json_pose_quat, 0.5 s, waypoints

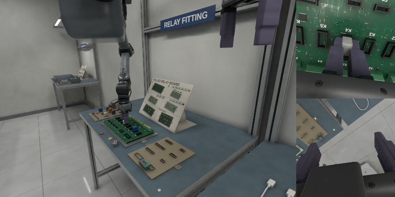R 329 -360 462, 0 0 -100, 0 -100 0, 94. L 52 251 38, 0 0 -100, -47 88 0, 14. Base. Camera 94 -671 443, 11 95 -28, 99 -13 -4
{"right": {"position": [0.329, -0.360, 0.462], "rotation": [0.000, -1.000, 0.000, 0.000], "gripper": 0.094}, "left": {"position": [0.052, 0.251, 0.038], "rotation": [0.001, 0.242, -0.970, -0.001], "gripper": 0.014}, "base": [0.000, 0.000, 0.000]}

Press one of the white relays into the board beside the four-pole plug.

{"left": {"position": [0.052, 0.251, 0.039], "gripper": 0.024}}
